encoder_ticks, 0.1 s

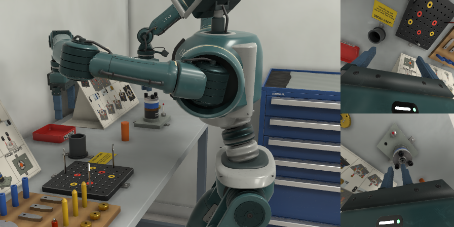R joints 0 135 -28 118 -53 51 135, 308 -460 151, -1 0 -100, -74 68 1, 22. L joints 102 15 -94 83 -79 91 -113, 483 21 188, 0 0 -100, 0 100 0, 110. Torso joints 402. Base. Camera 28 1324 570, 10 -95 -28, -99 -10 1
2043,3584,1725,3390,1446,2630,3584,22,3204,2219,982,2987,1151,3082,766,110,402,0,0,2048

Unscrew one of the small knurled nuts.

2008,3579,1724,3394,1439,2589,3640,22,3204,2219,983,2987,1151,3082,766,110,402,0,0,2048
